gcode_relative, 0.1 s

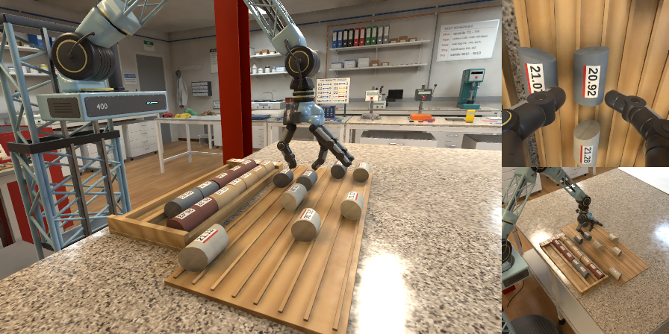R 736 149 90, 3 -1 -100, 100 -2 4, 44, tips 0 -35 176, 30 125 157, 0 33 178, -30 125 157. Base. Camera 931 -636 301, -41 87 -27, 91 42 -3

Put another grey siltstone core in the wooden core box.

G91 G1 X1.0 Y0.9 Z-0.3 A0.0 B0.0 C0.0 S44.7
